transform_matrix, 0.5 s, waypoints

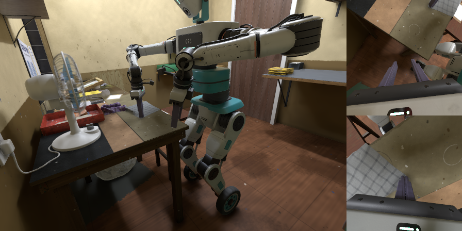R 402 -155 766, 0 -1 -100, 60 80 -1, 0. L 379 210 854, -1 -34 -94, -74 -63 23, 50. Base. Camera 707 748 1134, -47 -80 -38, -85 53 -6
right matrix: -0.796 0.605 0.001 0.402 0.605 0.796 -0.009 -0.155 -0.006 -0.007 -1.000 0.766; gripper: 0.000
left matrix: 0.669 -0.744 -0.008 0.379 -0.702 -0.627 -0.338 0.210 0.246 0.231 -0.941 0.854; gripper: 0.050
base: 0.000 0.000 0.000

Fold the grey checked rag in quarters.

right matrix: -0.796 0.605 -0.001 0.413 0.605 0.796 -0.004 -0.077 -0.001 -0.004 -1.000 0.762; gripper: 0.005
left matrix: 0.669 -0.743 -0.009 0.380 -0.702 -0.627 -0.339 0.210 0.246 0.233 -0.941 0.854
